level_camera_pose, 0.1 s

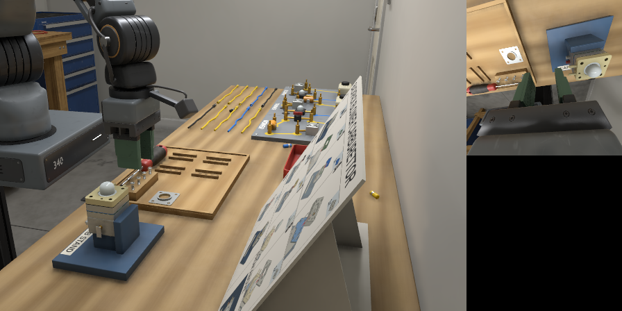R -158 271 693, 0 100 -1, -25 -1 -97, 37. Base. Camera 1221, 0 36 93, 100 -1 0
R461568423500600499475499403037 B500500500

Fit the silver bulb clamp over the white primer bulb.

R465576435500600500474500403037
